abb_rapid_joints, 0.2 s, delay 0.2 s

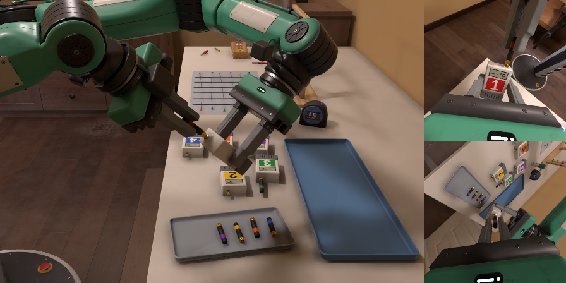R joints 90 -14 -71 57 -89 62 -143, 614 345 234, 8 71 -70, -56 62 56, 16. L joints 108 60 -110 71 145 -87 96, 633 405 178, -9 -70 -70, -100 6 6, 50. Torso joints 514. Camera 1109 35 506, -72 52 -46, 58 81 0
T_ROB_R: MoveAbsJ [90.5,-14.2,-70.6,57.3,-89.4,62.1,-143.2], vmax, fine, tool0;
T_ROB_R: g_MoveTo 15.9;
T_ROB_L: MoveAbsJ [108.2,60.0,-110.5,70.8,145.0,-87.4,95.5], vmax, fine, tool0;
T_ROB_L: g_MoveTo 50.4;
Set_torso [513.6];

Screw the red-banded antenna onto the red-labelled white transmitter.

T_ROB_R: MoveAbsJ [90.6,-14.3,-70.7,57.3,-89.6,62.1,-142.6], vmax, fine, tool0;
T_ROB_R: g_MoveTo 2.7;
T_ROB_L: g_MoveTo 40.9;
